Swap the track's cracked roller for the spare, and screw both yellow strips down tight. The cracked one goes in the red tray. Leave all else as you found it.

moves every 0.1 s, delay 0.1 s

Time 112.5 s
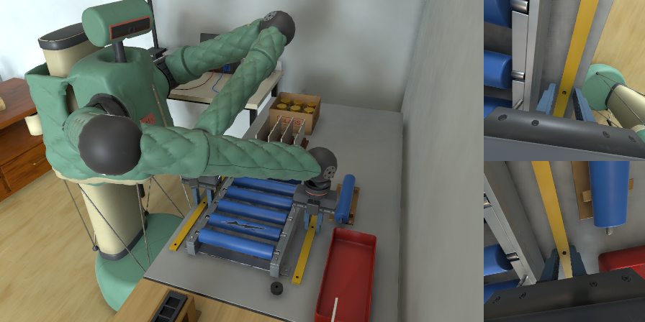C533 R545688448500600500594500466029e435587404 L466689477500600500406500534034e525582575

hold
hold
R500489502 L500489501
R500479501 L500478501
R499464501 L499464501
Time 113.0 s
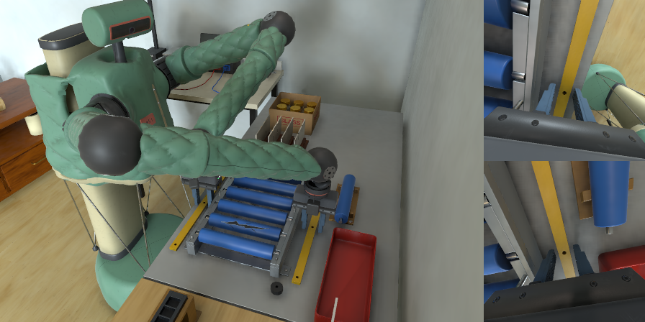C533 R546687448500600500594500466035e435585405 L467687476500600500406500534034e525580576

R498454501500501499516e493491501 L499454502499500500520
R495447498499508498500e486487500 L506448504498500500500
R488449491499517496500 L515449506497500500500
R476461480499527494500 L531462511496501500500
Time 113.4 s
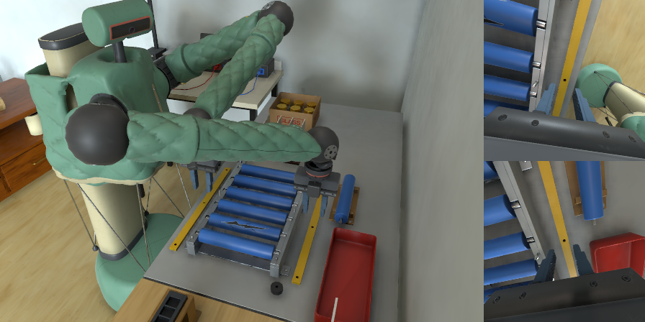C533 R545671447501600500593499462036e430581405 L467671477500600499406501534036e524574582

R464478470499532492500 L545479516495501500500e519505543
R458491465500536492500 L553492518494500500500e523512547
R454496464501538491500e441511481 L557496519493500500500e523516549
R452498470502539490500e440515482 L556499520493501500500e523520547
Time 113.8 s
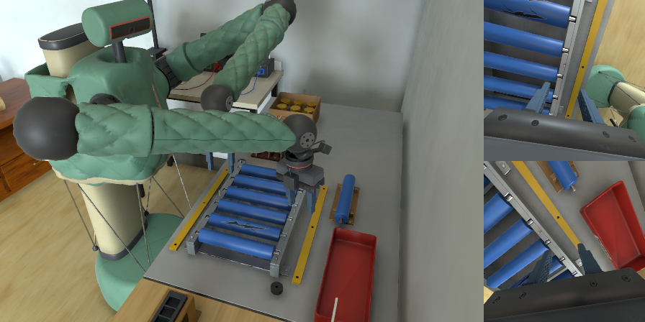C533 R532660435511599497568490427051e409576399 L484660483500600492406503534054e530573600

R451498478502539489500e440519484 L555499520493501500500e520522545
R450497496504539488500e443519487 L556499518493500500500e518523543
R453499515505537489500e452519491 L555499515493500500500e515523538
R460504532506535489500e467515495 L558499510493501500500e514525533
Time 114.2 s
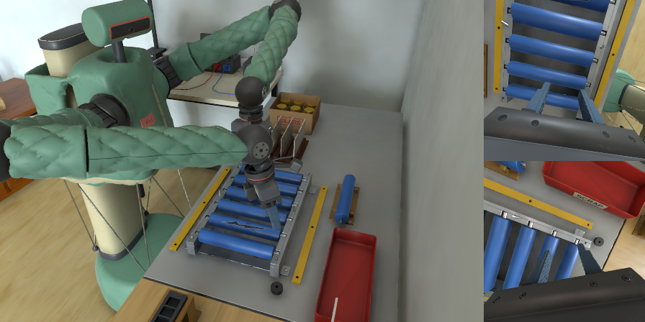C533 R513660426524597492517488402051e382583391 L506660491500598482406506535054e537580621

R470512539506531490500e484509497 L558499504493501500500e512526525
R481525532505524492500e498508497 L560499496492500499500e511526516
R490534518504515495500e508509496 L557500490493500499500e510525506
R495535507502508498500e511509495 L557500482493501499500e510526497
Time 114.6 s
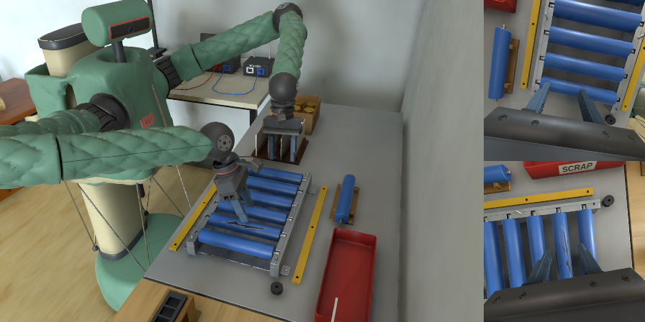C533 R500665438533593488473497404051e371589389 L530660494500596472407510535054e541589634

R498525502501503499500 L552500477493501500500e509525488
R499517501 L551499472493500499500e508525481
R499512502 L548499470493500499500e507525475
R499506502 L545499470494500499500e505522473
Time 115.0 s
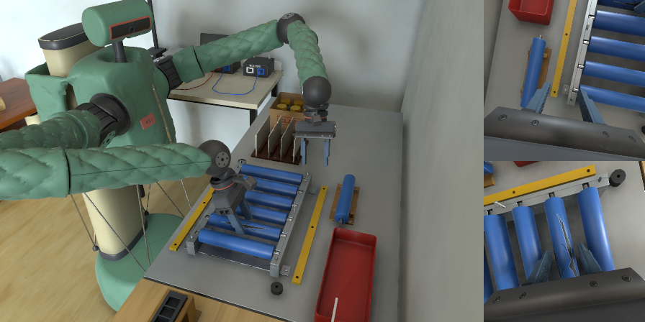C533 R498678439535593488466500406051e373592387 L554661486500593463407514534054e544598632

L541499473495500500500
L531499479
R500498501500500500460 L521499486498500499500
R499498501500500500460 L509498493
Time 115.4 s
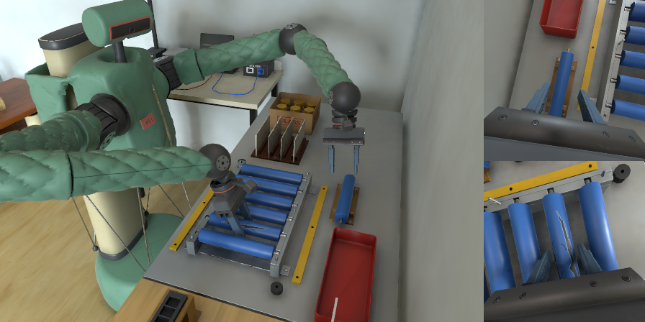C533 R498680440535593488466500406051e373593387 L572662476500590457407516534054e546605624

R499497501500500500460
R499498501500500500463
hold
hold
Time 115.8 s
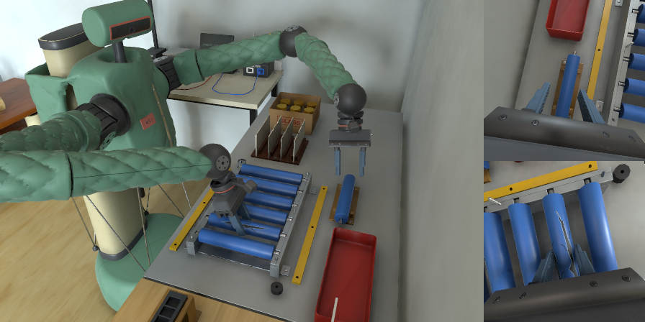C533 R498680439534593488466500406037e373593387 L574662474501590457408518534054e546606622

hold
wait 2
R499492501 L499509501
R499485501 L499522501
R500475501 L500535501
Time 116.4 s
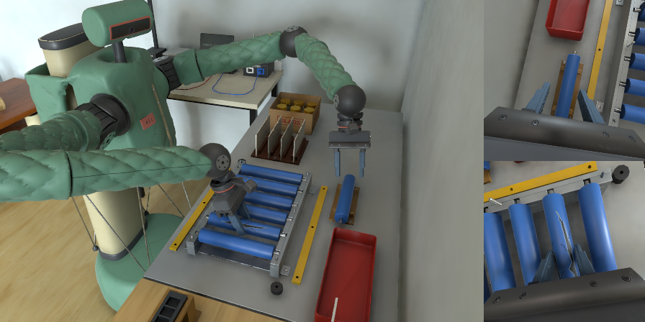C533 R498678439534593488466500406037e373593387 L574664474501590457407518534054e546606622

R501468500499499500500 L500538501e504522492
R506460497499494500500 L499535502e503519493
R514457492498488500500 L499528501
R525469483498481501500 L499519501
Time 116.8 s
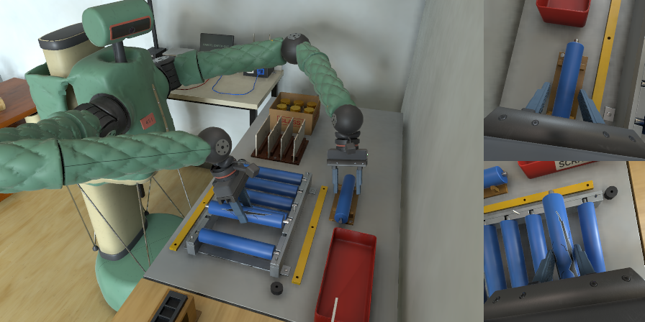C533 R501663438535593489474499404037e370589389 L574680474501590457407518534054e548614621

R535483477497477501500 L499513501500500500460
R540494473497474500500e527501498 L500506501500500500460
R540497473497472499500e530505497 L500502501500500500460
R539498473497470499500e531506497 L499498501500500500460
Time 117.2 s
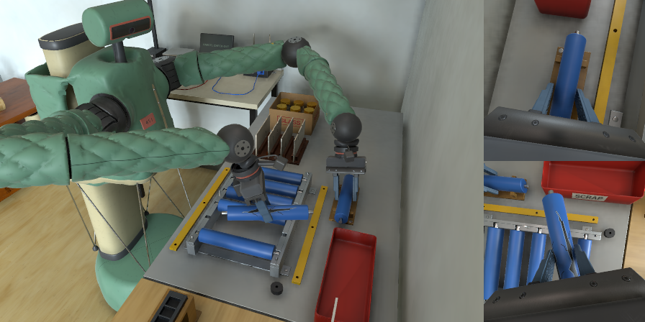C533 R515659429536593498504496400037e376587389 L574684474501590457407517534037e548616621

R539497473496469499500e535506498 L498498502500500500490
R539498474496469498500 L499498502500500500490
R539498474496468498500 L500497502500500500490
R540498473497468497500 L500492501
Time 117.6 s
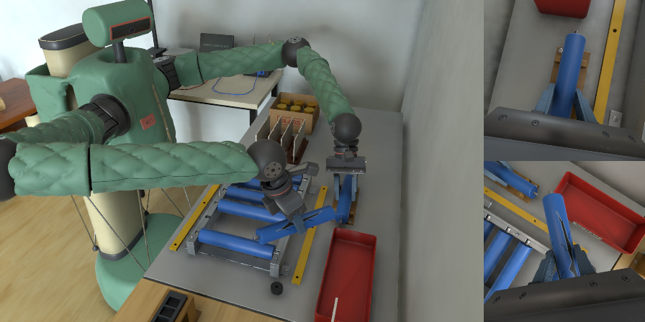C533 R534659417535593511552491415037e391590389 L574684474501590457407517534037e548616621

R539497474497470497500 L499485501
R538498473497471497500 L499474501
R537500475497472497500e552506507 L498464501499499500500
R533509477498474497500e552500511 L496453501499495501500
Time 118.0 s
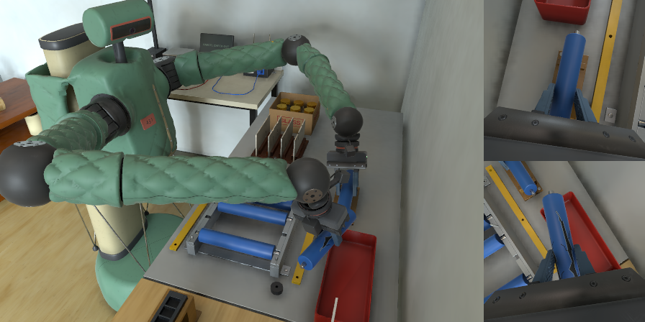C533 R551660406531592523581486443037e407593391 L574676473501590456407517533037e548612622

R527518482498478497500e547505510 L490450500500489501500
R516523489498483498500e537509507 L475457498501483502500
R505521496499490498500e525506505 L459473495501479502500
R499511500500495499500 L448486493501476502500
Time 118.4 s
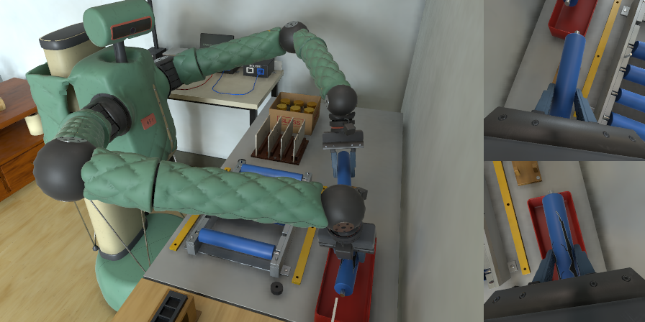C533 R559668401528592528592483464037e417593394 L568661472507590458402515516037e545601621

L446494493500474503500
L445498492500472504500e482467470
L446499490499471504500
L447499487499470503500
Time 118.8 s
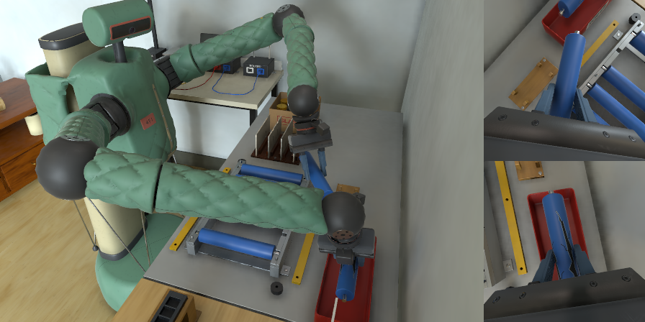C533 R559670401528592529593483467037e419593394 L544659467520591463404511474037e536581611

L447499484499470503500
L450497480499470503500
L452497477498471503500
L453498474498472503500e468486444
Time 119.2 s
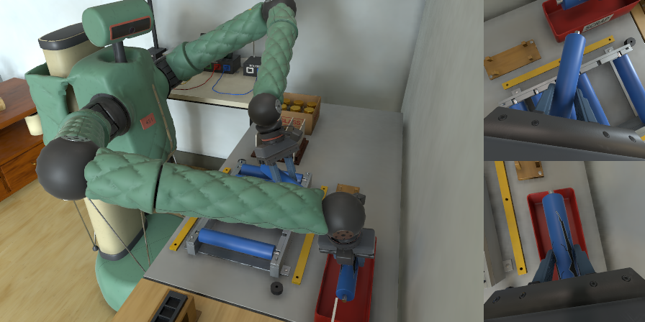C533 R559670401528592529593483467037e419593394 L523659458530591472423506437037e525569592

R500498502 L454498472498472502500
L455499471498474502500
L456503472497476502500
L463514477497479501500
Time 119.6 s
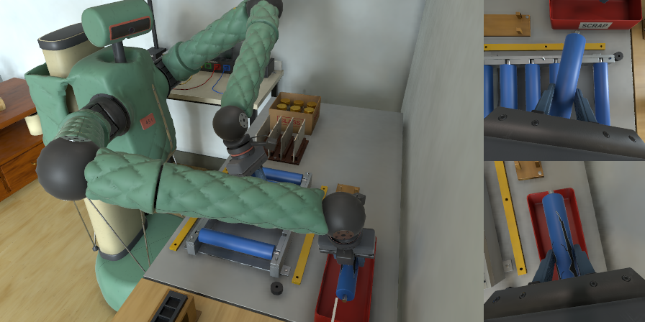C533 R559670401528592529593483467037e419593395 L507659446536592481448503415037e514564576

L474525484498483500500
L487527492499491500500
L495522498499497501500
L499510501
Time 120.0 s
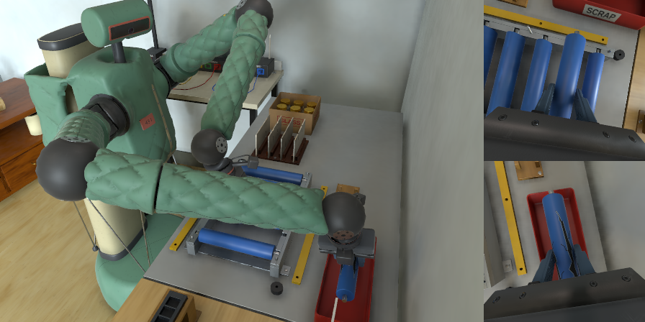C533 R559670401528592529593483467037e419593395 L499669439539591487466501406037e506566560

L499503502
hold
hold
R497508496 L500501501
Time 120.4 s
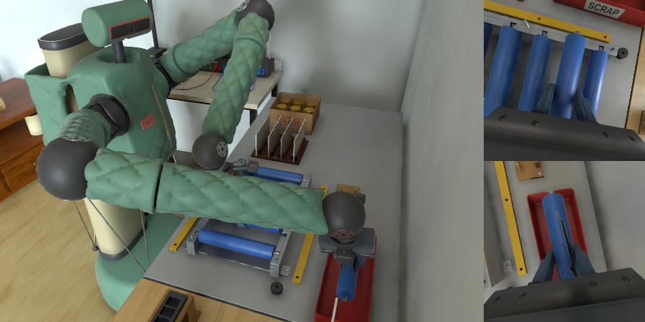C533 R559670401528592529593483467037e419593395 L498672439538591486466500406037e507568559

R496518493 L500505501
R497527495 L500510501
R499527499e516506503 L499511501e499510489
R499522501e516503504 L499509502e498509490
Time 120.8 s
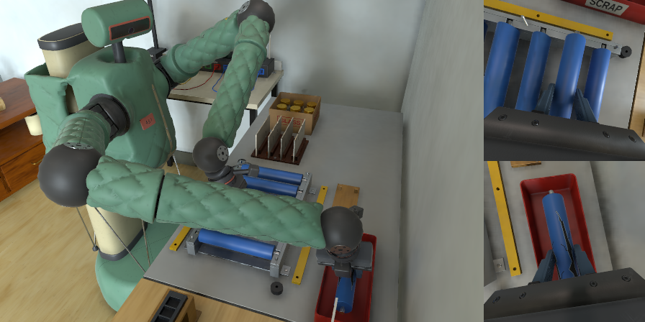C533 R558679399527591530593483467037e420596394 L499675439538592486466500406037e507569558

R499514502 L499506502e500510491
R499506502499499500500 L499506502e502513491
R500501501499499500517 L499506501e502512491
L500503501e502511492
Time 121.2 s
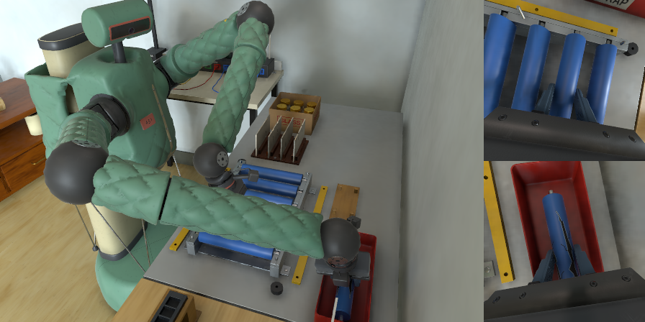C533 R558685399527592529593483467037e422595395 L498679439538591486466500406037e506570556

R499498501 L500500501e502510494
L500498501500500500500e502509495
Le502509495
R499498501
hold
